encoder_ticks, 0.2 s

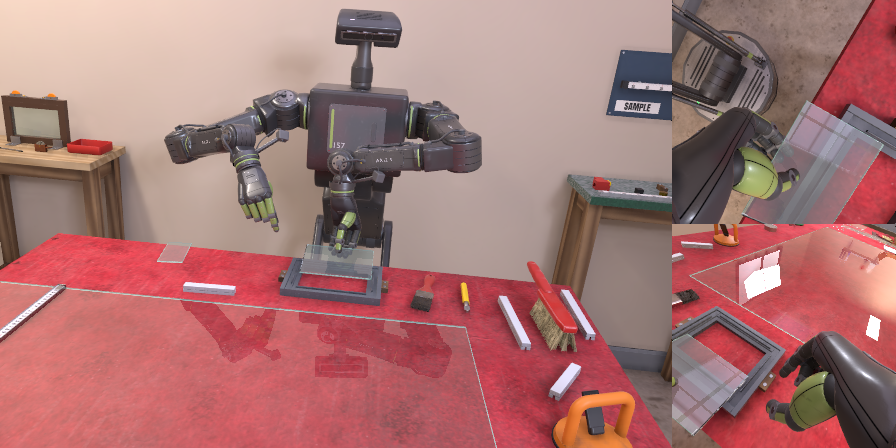R joints 59 54 -53 112 69 -65 45, 497 -155 120, -8 37 -93, 97 23 0, 18, tips 15 23 125, 15 70 126, 6 43 75, -10 40 66, -21 39 60. L joints 88 13 -100 108 76 -86 -108, 421 2 34, 67 -17 -72, 63 -38 68, 14, tips 15 -32 125, 21 -61 125, 4 -62 125, -13 -61 122, -28 -63 109. Torso joints 351. Base. Camera 1737 81 593, -93 -7 -35, -10 99 7
2725,2664,1441,3322,2836,1313,2565,18,15,23,125,15,70,126,6,43,75,-10,40,66,-21,39,60,3052,2199,906,3272,2916,1066,820,14,15,-32,125,21,-61,125,4,-62,125,-13,-61,122,-28,-63,109,351,0,0,2048

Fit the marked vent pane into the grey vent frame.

2724,2664,1441,3321,2836,1313,2564,18,15,23,125,15,70,126,6,44,74,-10,41,66,-21,39,60,3052,2198,907,3291,2917,1060,839,14,15,-32,125,21,-61,126,4,-62,125,-13,-61,122,-28,-63,109,351,0,0,2048
